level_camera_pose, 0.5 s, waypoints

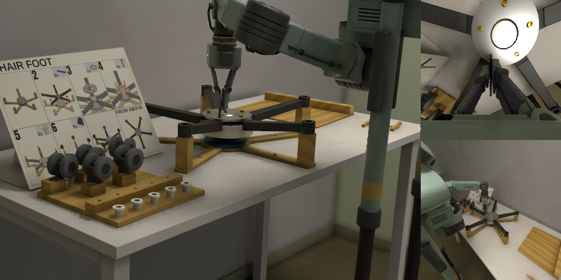R 40 375 1762, -2 100 -1, 99 2 14, 4. Base. Camera 513, 1 26 96, 100 -3 0
R510594691498600499599502514004 B500500500

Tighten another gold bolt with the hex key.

R507594691498600501589502455000
